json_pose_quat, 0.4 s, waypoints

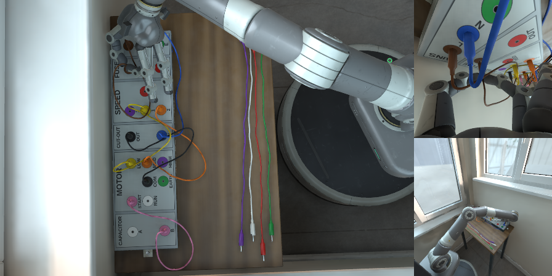R 670 -381 77, 59 38 -71, -39 91 16, 5, tips 0 -17 158, 30 118 162, 0 11 160, -30 119 162. Base. Camera 614 12 1373, -4 -11 -99, -90 43 -1
{"arm": {"position": [0.670, -0.381, 0.077], "rotation": [0.351, -0.157, 0.912, 0.146], "gripper": 0.005, "thumb": [0.000, -0.017, 0.158], "index": [0.030, 0.118, 0.162], "middle": [0.000, 0.011, 0.160], "ring": [-0.030, 0.119, 0.162]}, "base": [0.000, 0.000, 0.000]}

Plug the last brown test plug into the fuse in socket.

{"arm": {"position": [0.670, -0.379, 0.073], "rotation": [0.351, -0.156, 0.912, 0.146], "gripper": 0.000, "thumb": [0.000, 0.007, 0.142], "index": [0.030, 0.105, 0.171], "middle": [0.000, -0.021, 0.134], "ring": [-0.030, 0.106, 0.171]}}
